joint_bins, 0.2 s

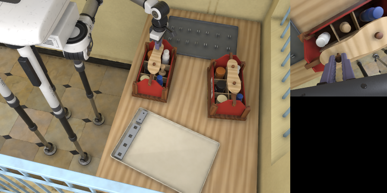R joints -96 99 79 123 76 93 -14, 572 209 204, 1 -2 -100, -25 -97 2, 14. Torso joints 610. Base. Camera 725 -746 1279, -12 51 -85, 97 23 0

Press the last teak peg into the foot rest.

128 127 130 129 130 127 128 0 128 128 128 128
